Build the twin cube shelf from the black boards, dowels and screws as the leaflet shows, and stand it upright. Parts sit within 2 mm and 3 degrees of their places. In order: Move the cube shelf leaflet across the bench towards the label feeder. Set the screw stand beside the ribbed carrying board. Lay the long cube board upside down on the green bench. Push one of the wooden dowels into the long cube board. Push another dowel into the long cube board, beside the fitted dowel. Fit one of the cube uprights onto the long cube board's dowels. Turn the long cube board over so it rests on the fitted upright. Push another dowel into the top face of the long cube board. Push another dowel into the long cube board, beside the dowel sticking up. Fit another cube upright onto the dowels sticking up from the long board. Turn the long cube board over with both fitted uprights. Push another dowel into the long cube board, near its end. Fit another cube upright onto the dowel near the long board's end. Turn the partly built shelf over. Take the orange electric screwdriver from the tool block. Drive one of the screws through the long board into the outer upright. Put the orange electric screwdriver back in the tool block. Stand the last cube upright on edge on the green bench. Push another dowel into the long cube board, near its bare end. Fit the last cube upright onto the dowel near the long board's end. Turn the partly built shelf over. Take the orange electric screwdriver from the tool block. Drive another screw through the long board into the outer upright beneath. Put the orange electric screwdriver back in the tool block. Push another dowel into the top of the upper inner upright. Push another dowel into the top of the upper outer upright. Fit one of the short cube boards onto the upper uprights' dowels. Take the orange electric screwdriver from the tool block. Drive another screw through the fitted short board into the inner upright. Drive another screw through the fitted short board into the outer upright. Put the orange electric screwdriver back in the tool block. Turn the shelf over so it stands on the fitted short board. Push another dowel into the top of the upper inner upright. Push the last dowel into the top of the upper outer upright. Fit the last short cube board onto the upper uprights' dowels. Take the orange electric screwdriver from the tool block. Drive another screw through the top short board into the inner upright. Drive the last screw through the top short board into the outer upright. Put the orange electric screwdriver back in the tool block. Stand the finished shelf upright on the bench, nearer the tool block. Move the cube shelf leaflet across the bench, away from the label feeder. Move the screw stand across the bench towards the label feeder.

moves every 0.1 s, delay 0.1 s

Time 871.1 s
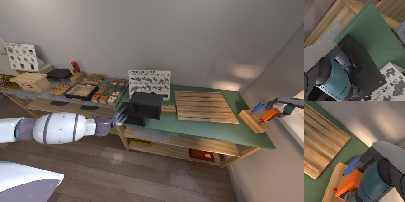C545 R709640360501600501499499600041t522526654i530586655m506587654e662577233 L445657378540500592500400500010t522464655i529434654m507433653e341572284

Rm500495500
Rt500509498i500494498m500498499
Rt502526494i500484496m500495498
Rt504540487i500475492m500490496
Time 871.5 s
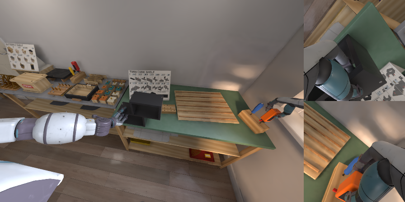C545 R709640360501600501499499600038t521527653i530584654m506585654e662577233 L445657378540500592500400500010t522464655i529434654m507434653e341572284

Rt505543485i499473491m501487495
Ri499472490m501486495
hold
hold
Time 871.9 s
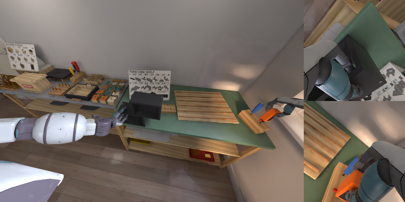C545 R709640360500600502499499600036t521529653i530584654m506585654e662577233 L445657378540500592500400500010t522464655i529434654m507433653e341572284

hold
hold
R500497500
R500493500
R500487500
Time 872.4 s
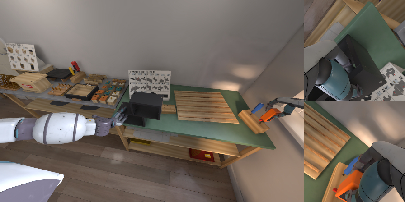C545 R709640360500600501499499600036t521529653i530584655m506585654e662577233 L444657378540500592500400500010t522464655i529434654m507434653e341572284

R501481500
R501475500
R500472500
R499472500
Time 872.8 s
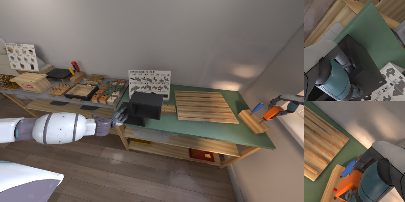C545 R709631360501600502499499600036t521529653i530584655m506585654e663574232 L444657378540500592500400500010t522464655i529434654m507433653e341572284

R499471500
R500471500
R501473500
R501478500e502491501
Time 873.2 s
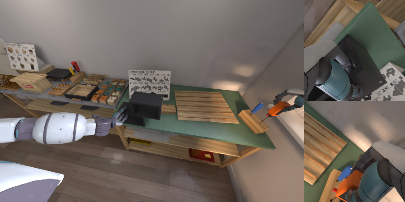C545 R709620360501600501499499600036t521529653i530584655m506585654e664571232 L444657378540500592500400500010t522464655i529434654m507433653e341572284

R500484500e502492500
R500492500
hold
R500499500
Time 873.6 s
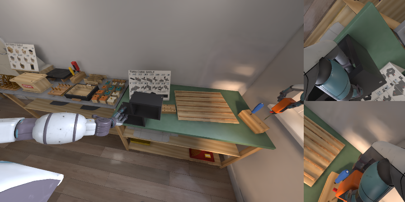C545 R709615360501600501499499600036t521529653i530584655m506585654e664568232 L444656378540500592500400500010t522464655i529434654m507434653e341572284

hold
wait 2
L502500500 B500501500
L504500499 B500502500
L505500499 B500504500
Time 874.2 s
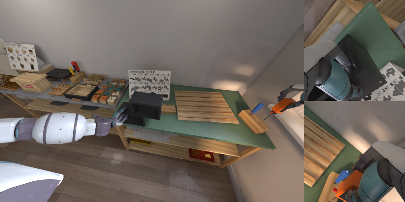C545 R709615360500600501499499600036t521529653i530584655m506585654e664568232 L444656378540500592500400500010t522464655i529434654m507433653e341572284

L505500499 B500505500
L505500499 B500505500
L506500499 B500506500
L507500499 B500507500
